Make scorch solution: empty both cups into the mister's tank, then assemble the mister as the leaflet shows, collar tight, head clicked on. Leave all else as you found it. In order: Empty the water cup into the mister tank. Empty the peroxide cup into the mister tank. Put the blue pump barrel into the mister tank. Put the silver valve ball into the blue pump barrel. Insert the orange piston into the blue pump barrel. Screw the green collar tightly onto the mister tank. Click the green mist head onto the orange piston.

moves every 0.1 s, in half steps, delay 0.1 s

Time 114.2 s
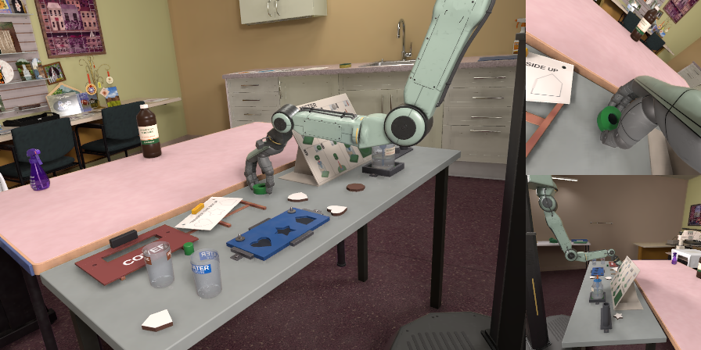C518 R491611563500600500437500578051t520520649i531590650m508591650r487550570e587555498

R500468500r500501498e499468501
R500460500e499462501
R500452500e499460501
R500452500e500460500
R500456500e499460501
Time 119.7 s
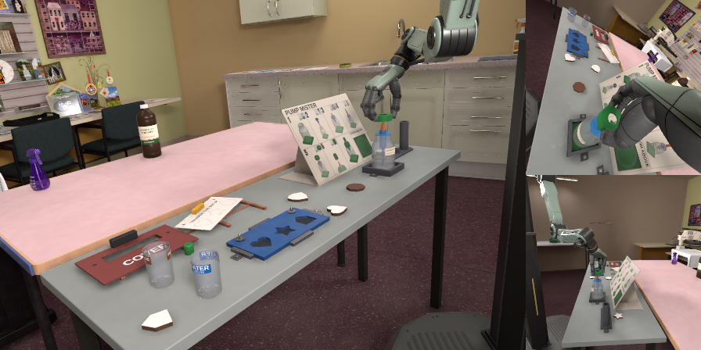C518 R597566592500600500402500479051t520520648i531590650m508590650r487552567e620506518

R500524497
R500534497
R500540500
R500536500
R500528500
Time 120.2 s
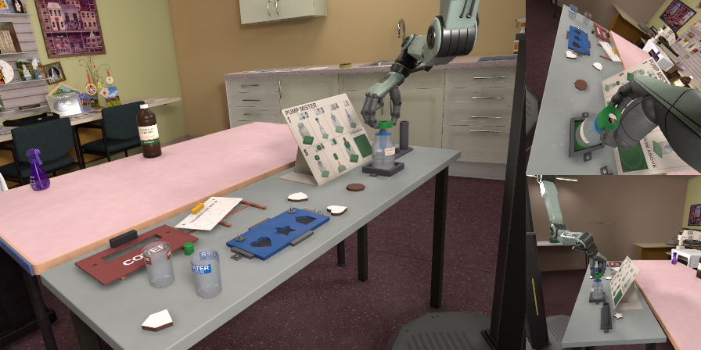C518 R598572591500600500402500479051t520520648i531590650m508590650r487552567e620506518

R500518500
R500512500
R500510500
R500510500
R500508500
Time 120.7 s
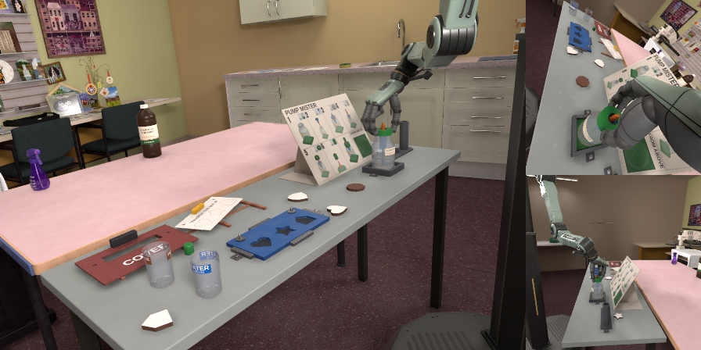C518 R598579591500600500402500479051t520520648i531590650m508590650r487552567e620506519

R500508500
hold
hold
hold
hold
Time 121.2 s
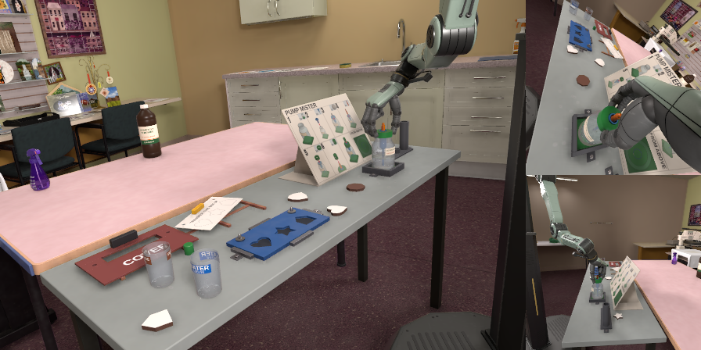C518 R598580591500600500402500479051t520520649i531590650m508590650r487552567e620506519

hold
hold
hold
hold
hold
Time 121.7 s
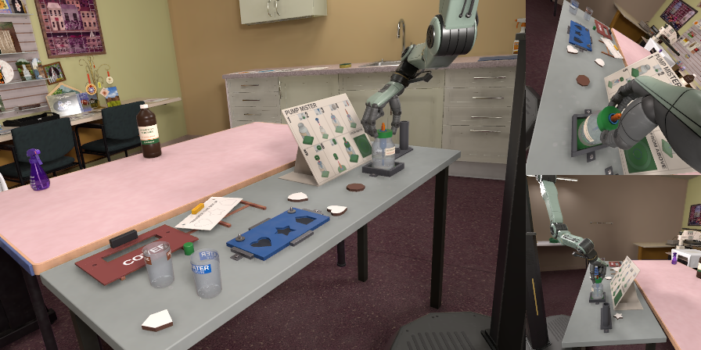C518 R598580591500600500402500479051t520520649i531590650m508590650r487552567e620506519

hold
hold
hold
R500502500500526500500
R500502500500554500500t503537490i498482496m499482494r500500501
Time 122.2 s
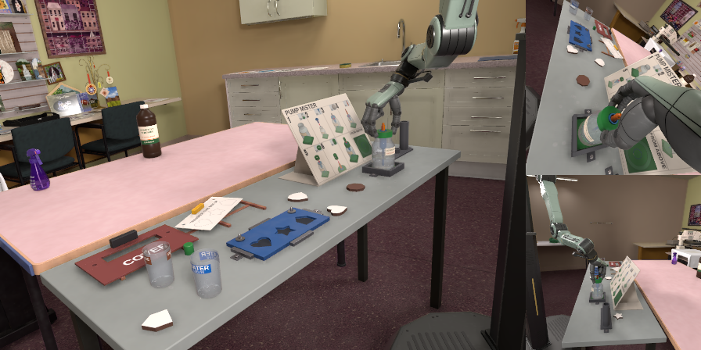C518 R598580591500600500402500479051t520520649i531590650m508590650r487552567e620506519

R501502499500572500500t503539489i497481496m499481493
R501502499500584500500t503540489i497480496
R500502500500584500500m500481494
R500502500503576500500
R500502500503572500500
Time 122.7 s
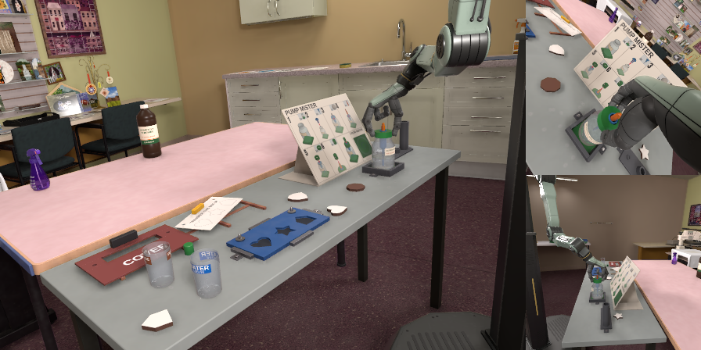C518 R597580591500600499410500543050t519520649i531589650m508590649r487552568e618512499

R500502500500566500500
R501502501500558500500
R501502499503552500500
R501502499501552499500
R501502499501550499500
